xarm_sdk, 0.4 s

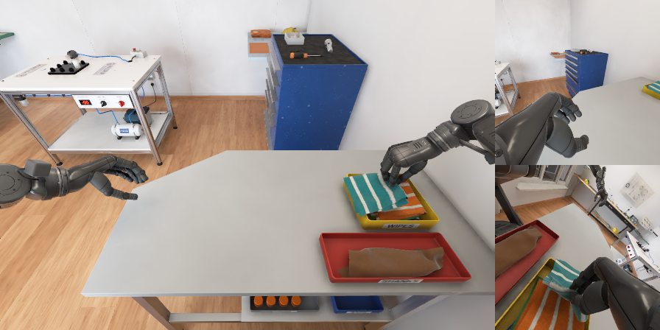R 526 -413 116, 0 3 -100, 0 100 3, 0, tips 15 35 124, 22 50 125, 3 49 125, -12 47 121, -28 49 109. L 459 272 170, 4 -65 -75, -98 13 -17, 36, tips 15 -21 124, 21 -73 125, 4 -72 125, -13 -73 121, -28 -75 109. Base. Head 0 40. Camera 103 0 574, 73 0 -68, 0 -100 0
right.set_servo_cartesian([526.0, -413.0, 115.7, 178.1, -0.2, 179.9])
right.set_gripper_position(0)
right.move_thumb(14.8, 35.1, 124.2)
right.move_index(21.6, 49.7, 125.4)
right.move_middle(3.5, 49.1, 125.1)
right.move_ring(-12.4, 46.9, 121.3)
right.move_little(-28.0, 49.2, 109.3)
left.set_servo_cartesian([458.7, 271.5, 170.0, -167.4, -39.3, -105.7])
left.set_gripper_position(320)
left.move_thumb(15.1, -21.3, 124.0)
left.move_index(21.3, -72.6, 125.4)
left.move_middle(3.9, -72.3, 125.1)
left.move_ring(-12.7, -72.7, 121.5)
left.move_little(-27.7, -75.2, 109.4)
base.move(0.0, 0.0, 0.0)
head.move(0.1, 39.9)

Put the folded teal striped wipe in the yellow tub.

right.set_servo_cartesian([526.3, -438.4, 105.6, 178.8, 1.8, 180.0])
right.move_thumb(17.9, 57.3, 115.6)
right.move_index(19.6, 36.5, 119.4)
right.move_middle(4.3, 43.2, 122.1)
right.move_ring(-12.4, 46.8, 121.3)
right.move_little(-27.7, 49.7, 109.3)
left.set_servo_cartesian([458.6, 271.6, 170.0, -167.4, -39.4, -105.7])
left.set_gripper_position(322)
left.move_thumb(15.3, -21.1, 124.0)
left.move_little(-27.7, -75.3, 109.4)
base.move(-0.1, 0.0, 0.0)
